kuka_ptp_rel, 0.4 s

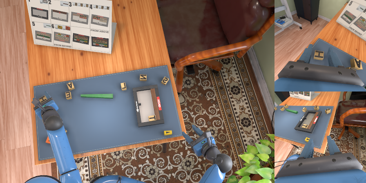R joints 18 -7 113 50 -82 116, 490 -172 850, 53 63 -57, 76 -65 0, 46. L joints 36 -4 100 -18 -39 -159, 467 556 803, 55 65 -53, 76 -65 -1, 52. Torso joints 623. Base. Camera 170 -10 2211, 31 8 -95, 27 -96 0

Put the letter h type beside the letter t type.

L: PTP_REL {A1 0.04, A2 0.12, A3 -2.38, A4 -0.86, A5 2.16, A6 1.10}
